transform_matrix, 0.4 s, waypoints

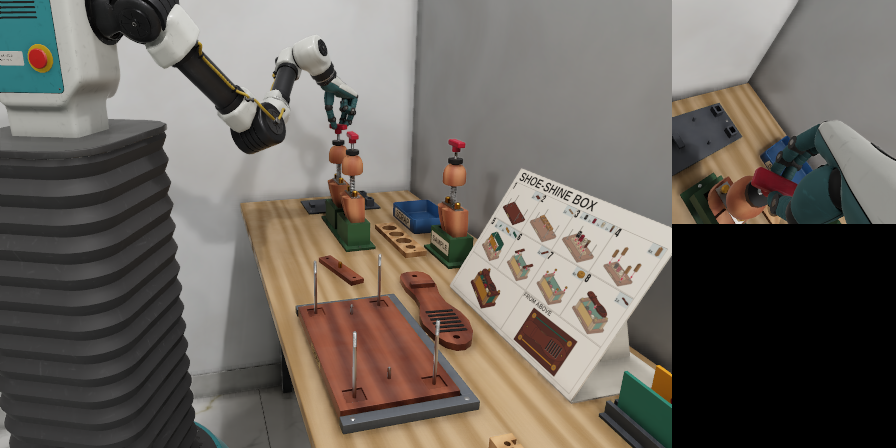R 537 -455 302, 1 1 -100, 75 -66 0, 15, tips 14 31 124, 24 60 125, 7 62 125, -10 41 58, -21 41 53. Base. Camera -978 -707 536, 93 16 -33, 17 -99 -1
matrix: 0.662 0.749 0.008 0.537 0.749 -0.662 0.008 -0.455 0.011 0.000 -1.000 0.302; gripper: 0.015; thumb: 0.014 0.031 0.124; index: 0.024 0.060 0.125; middle: 0.007 0.062 0.125; ring: -0.010 0.041 0.058; little: -0.021 0.041 0.053
base: 0.000 0.000 0.000

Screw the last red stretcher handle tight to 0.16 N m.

matrix: 1.000 -0.030 -0.003 0.537 -0.030 -1.000 0.007 -0.454 -0.003 -0.007 -1.000 0.302; gripper: 0.000; thumb: 0.018 0.050 0.118; index: 0.023 0.053 0.122; middle: 0.006 0.051 0.121; ring: -0.010 0.044 0.056; little: -0.021 0.042 0.051
